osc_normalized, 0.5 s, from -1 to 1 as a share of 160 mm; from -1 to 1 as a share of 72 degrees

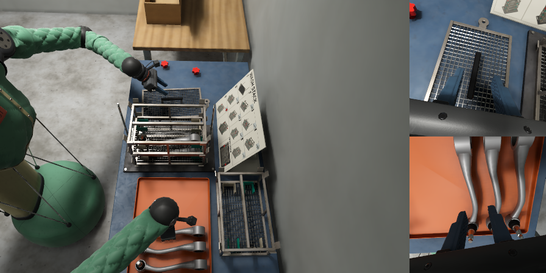R 731 -422 160, 0 1 -100, 10 -100 -1, 33. L 722 277 121, 67 1 -74, 2 -100 0, 45. Base. Camera 784 -694 1221, 9 53 -85, 100 -8 5

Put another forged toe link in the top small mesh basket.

[-0.007, -0.591, -0.189, -0.003, 0.003, -0.007, 0.40, 0.000, -0.002, 0.000, 0.000, 0.000, 0.000, 0.19, 0.000, 0.000, 0.000]
